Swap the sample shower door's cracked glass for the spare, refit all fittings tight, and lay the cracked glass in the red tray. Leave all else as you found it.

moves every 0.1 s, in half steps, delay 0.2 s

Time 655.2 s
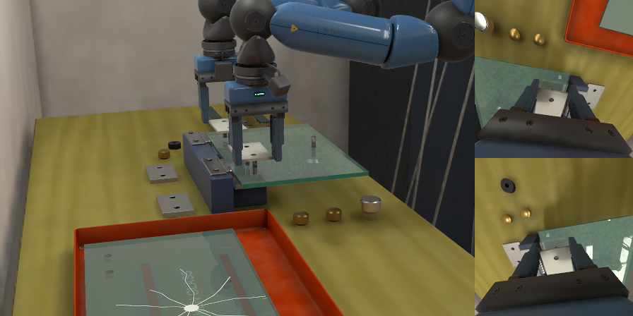C517 R491592614500600500597500523057e564541646 L508592543500600500403500477057e587541547

hold
hold
hold
L502500501
hold
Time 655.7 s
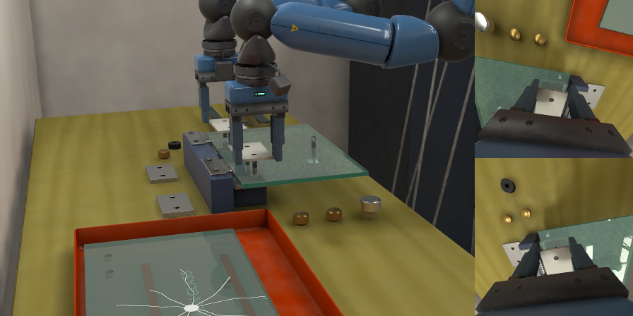C517 R491592614500600500597500523057e564541646 L508592543500600500403500477057e587541547

hold
hold
L500502500500498500500
R502502501500502500500 L500504500
R502508501 L503508500500498500500
R502514501 L503512500
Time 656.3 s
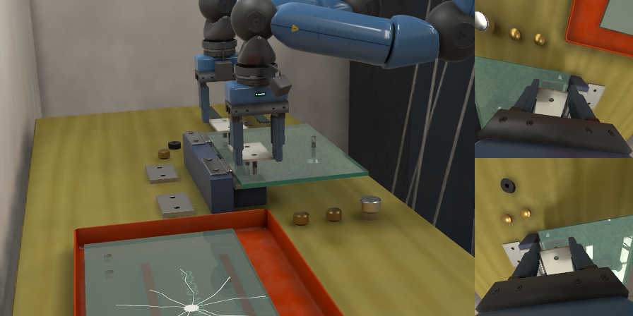C517 R491592614500600500597500523057e564541646 L508592543500600500403500476057e587541547

R500514500 L500514500
R500514500 L500512500
L500506500
R500502500 L500502500
hold
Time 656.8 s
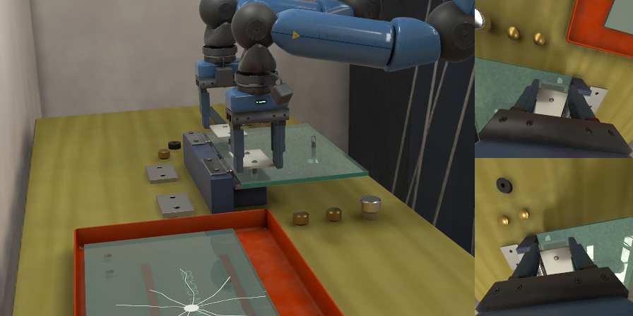C517 R491595614500600500598500522057e564541646 L508596543500600500403500476057e588541547

hold
R500506500 L500506500
R500512500 L500512500
R500514500500502500500 L500514500
R500512500500502500510 L502514501500500500510
